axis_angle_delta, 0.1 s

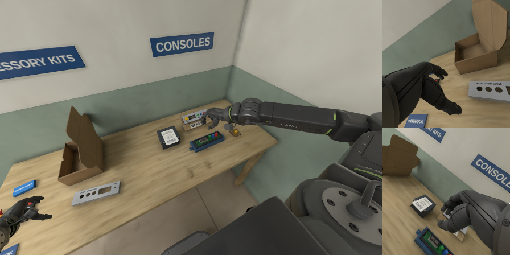R 468 -271 1077, 22 23 -95, 92 26 28, 20, tips 12 23 104, 20 56 106, 5 56 105, -9 34 56, -18 33 50. L 464 408 931, 23 -14 -96, -87 -47 -13, 73, tips 13 4 104, 20 -82 106, 5 -82 105, -9 -34 55, -18 -33 50. Base. Head -25 45. Camera 126 -34 1472, 64 -30 -71, -42 -91 0

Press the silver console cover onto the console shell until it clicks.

right position: 0.0 0.0 0.0; gripper: 2.0; thumb: 0.0 0.0 0.0; index: 0.0 0.0 0.0; middle: 0.0 0.0 0.0; ring: 0.0 0.0 0.0; little: 0.0 0.0 -0.1
left position: 0.9 -2.8 -2.3; rotation: 0.54 0.35 -0.76 12.5; thumb: 0.0 0.0 0.0; index: 0.0 0.0 0.0; middle: 0.0 0.0 0.0; ring: 0.0 0.0 0.1; little: 0.0 0.0 0.0
head: 0.1 0.0
